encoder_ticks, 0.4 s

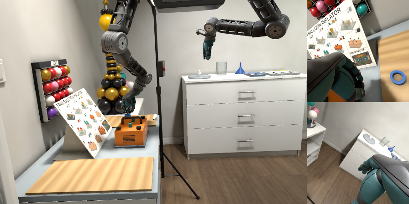R joints 5 43 -47 134 0 -82 61, 370 -139 394, 0 0 -100, 100 -1 0, 96, tips 15 -12 123, 21 106 124, 4 106 125, -13 107 122. L joints -26 21 -19 92 -12 -91 148, 159 354 115, -1 1 -100, 50 -87 -1, 17, tips 15 -29 124, 23 -60 125, 6 -62 125, -10 -42 56. Torso joints 646. Base. Camera -1239 100 476, 97 7 -22, 6 -100 -6
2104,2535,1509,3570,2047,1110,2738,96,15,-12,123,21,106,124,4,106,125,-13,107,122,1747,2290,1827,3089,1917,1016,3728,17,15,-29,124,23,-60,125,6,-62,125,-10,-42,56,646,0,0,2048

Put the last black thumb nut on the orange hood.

2106,2533,1508,3569,2046,1109,2737,96,15,-12,123,21,106,124,4,106,125,-13,107,122,1618,2200,2010,3178,1986,962,3850,2,15,-40,121,23,-56,124,6,-56,123,-10,-42,56,646,0,0,2048
